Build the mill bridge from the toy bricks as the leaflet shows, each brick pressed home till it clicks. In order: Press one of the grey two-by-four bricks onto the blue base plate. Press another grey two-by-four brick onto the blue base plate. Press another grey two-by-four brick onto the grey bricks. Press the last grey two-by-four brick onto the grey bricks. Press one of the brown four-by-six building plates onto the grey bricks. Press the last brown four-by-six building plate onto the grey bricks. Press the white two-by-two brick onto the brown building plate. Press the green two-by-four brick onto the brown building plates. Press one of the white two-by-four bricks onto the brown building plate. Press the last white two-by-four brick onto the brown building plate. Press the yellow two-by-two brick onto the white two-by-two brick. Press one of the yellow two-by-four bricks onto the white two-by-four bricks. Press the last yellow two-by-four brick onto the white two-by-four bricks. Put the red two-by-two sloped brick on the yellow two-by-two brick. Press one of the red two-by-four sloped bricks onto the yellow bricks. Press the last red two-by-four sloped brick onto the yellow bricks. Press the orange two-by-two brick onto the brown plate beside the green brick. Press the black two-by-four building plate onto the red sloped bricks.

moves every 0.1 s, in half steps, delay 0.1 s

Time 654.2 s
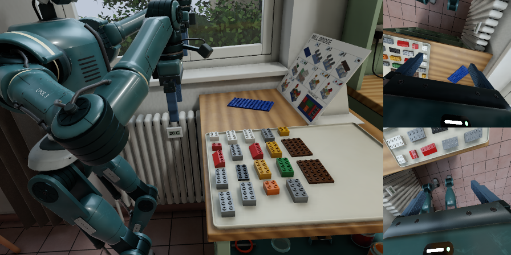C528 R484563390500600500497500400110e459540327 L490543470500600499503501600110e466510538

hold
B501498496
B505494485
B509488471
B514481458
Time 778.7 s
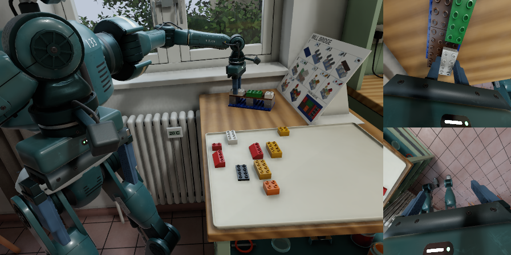C528 R462563311500600500446500416110e409540270 L543601514500600501452501412030e469534515

L500500500498500500509
hold
hold
L500498500
L500484500
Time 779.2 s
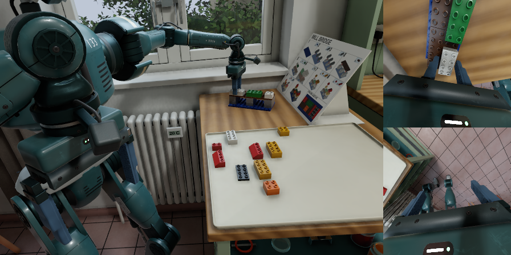C528 R462563311500600500446500416110e409540270 L543601514500600500452500412039e469534515

L498468498500500500534
L495460481
L491462458500496500500
L485474429500490502500e489502502
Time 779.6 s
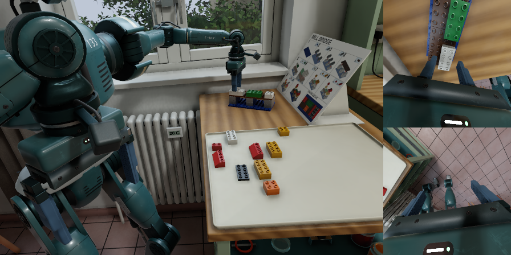C528 R462563311500600500446500416110e409540270 L542595512500600500452500412054e467533516

L479488405500484502500e498508500
L477496393500480500500
L477502393500478500500
L477504393500478502500
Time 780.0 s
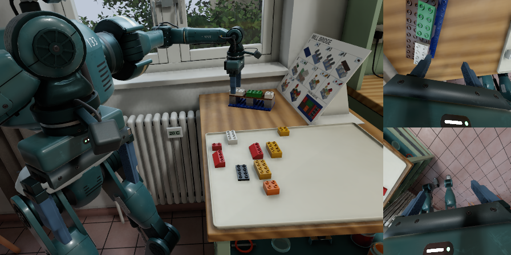C528 R462563311500600500446500416110e409539270 L538591493500600500462500407073e466533516

L477504393500480500500e528500492
L477506393498480500500e536504488
L477504393498478500500
L479504393500478500500
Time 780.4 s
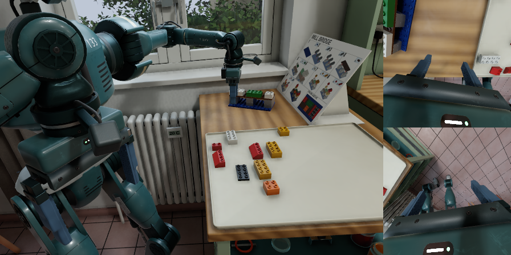C528 R462563311500600500446500416110e409540270 L533593469500600501478501403073e472533514

L477508395500478500500
L476514397498480500500
L480522401498482500500
L484534424500486502500
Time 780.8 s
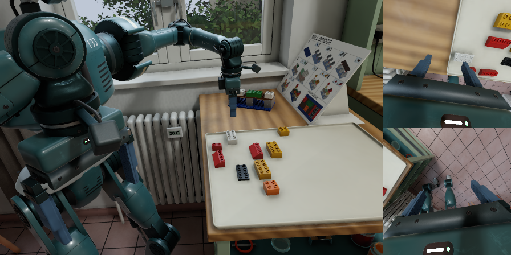C528 R462563311500600500446500416110e409540270 L527594446501600500494500400073e486531508

L490540452
L496534477498498500500
L499522494
L500510500
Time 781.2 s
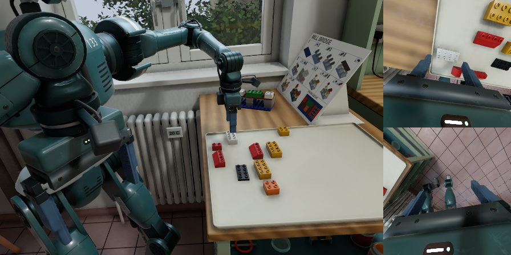C528 R462563311500600500446500416110e409540270 L524602434500600500500500400073e496532501

L500504500500500500500
hold
hold
hold
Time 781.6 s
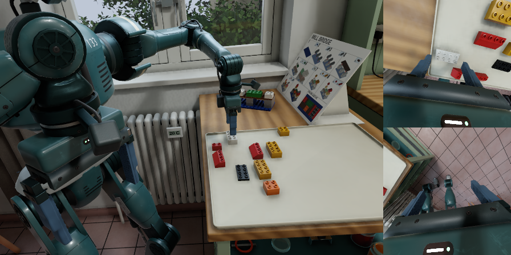C528 R462563311500600500446500416110e409540270 L525604434500600500500500400073e496532501

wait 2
L500512500
L502528500
L502534500
L500534500
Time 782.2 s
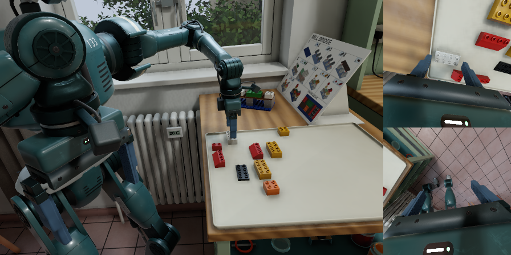C528 R462563311500600500446500416110e409540270 L525608434500600500500500400073e497532500

L500526500
L500514500
L500506500
hold
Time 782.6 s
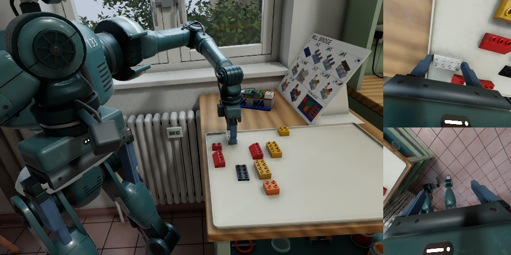C528 R462563311500600500446500416110e409540270 L525612434500600500500500400073e498533500

hold
L500500500500500500460
L500500500500500500460
L500500500500500500460
L500500500500500500460
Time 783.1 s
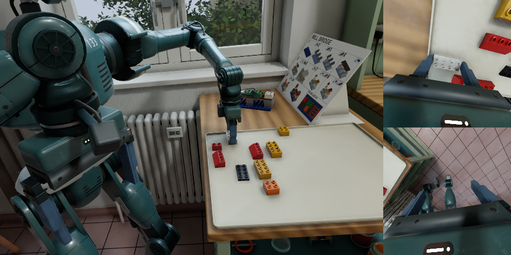C528 R462563311500600500446500416110e409540270 L525612434500600500500500400063e498533500

L500500500500500500490
L500500500500500500490
L500500500500500500490
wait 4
L500484500
L500466500
L501446506500498500500
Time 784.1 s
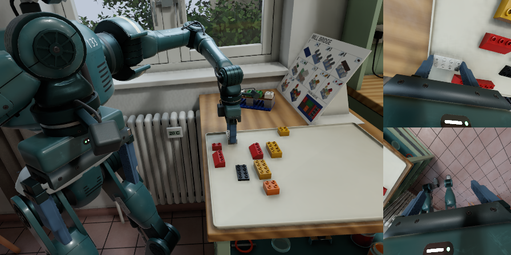C528 R462563311500600500446500416110e409540270 L525611434500600500500500400062e497533500

L503434521500494500500
L511438544500486500500
L517450570500478500500
L521464584500470500500e437504536
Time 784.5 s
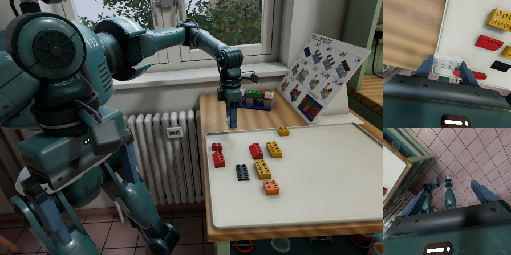C528 R462563311500600500446500416110e409540270 L526598439500600500506500400062e491531505

Re500502500 L522476589500466500500e442510531
L522486591500464502500e447508524
L522490591500464502500e454504519
L521492593502464500500e459506516
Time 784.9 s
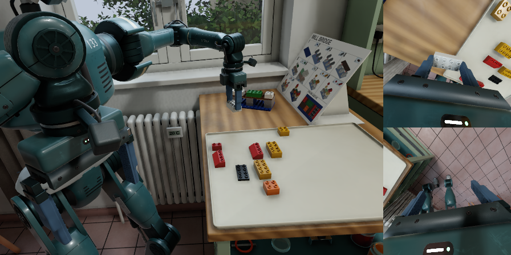C528 R462563311500600500446500416110e409540270 L531592458500600499530499405062e478532512

L522490591502464498500e464506512
L522490591502466500500e470506509
L523490593500466500500
L524490591500464500500
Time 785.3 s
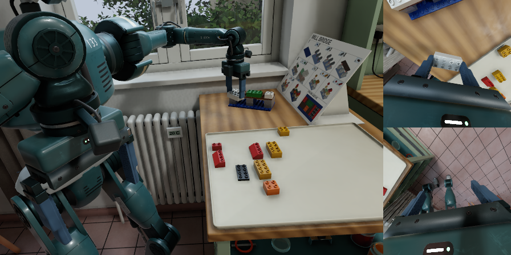C528 R462563311500600500446500416110e409540270 L536589478500600500555500417062e470534515

L522490591502464500500
L522492591502466500500e500504500
L523492593500466500500
L523496593500468500500
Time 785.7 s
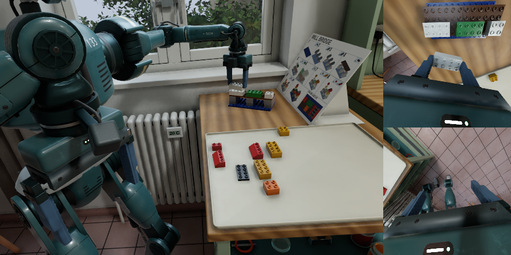C528 R462563311500600500446500416110e409540270 L541587499500600500576500435062e468534515

L522504591502472500500
L517516570502482498500
L513524547502492498500
L506524523
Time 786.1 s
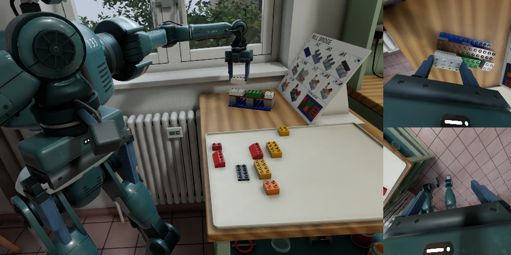C528 R462563311500600500446500416110e409540270 L546588518500600499587500451062e471533515

L503518505
L500512498
L500508498
L500504500
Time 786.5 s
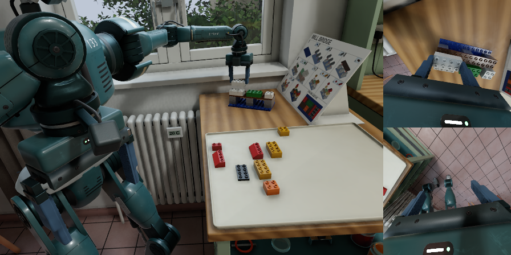C528 R462563311500600500446500416110e409540270 L546593521500600500588500452062e472533514

hold
hold
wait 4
L502506500
L502510500500498500500
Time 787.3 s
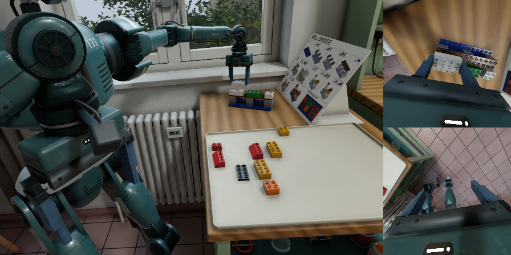C528 R462563311500600500446500416110e409540270 L547593521500600500588500452062e472533514

L502514500e500510498
L500516502e498506500
L500516500e498500500
L498514500e498502500
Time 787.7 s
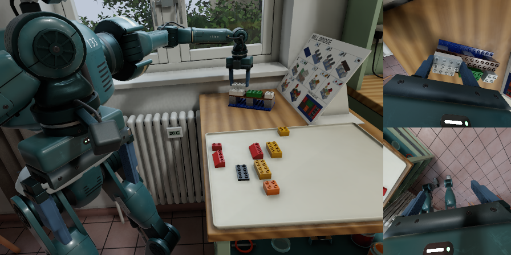C528 R462563311500600500446500416110e409540270 L547596521500600500588500453062e472534514

L500512498
L500510500
L500510500
L500514500
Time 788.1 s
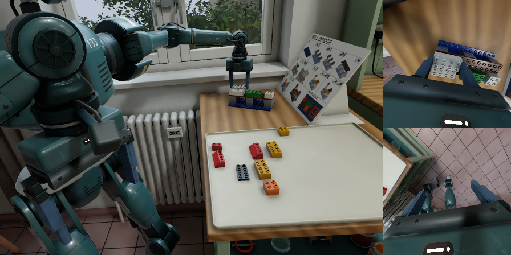C528 R462563311500600500446500416110e409540270 L547599521500600500588500453062e472534514

L500522500
L500532500
L500538500502500500500
L500538500502500500500
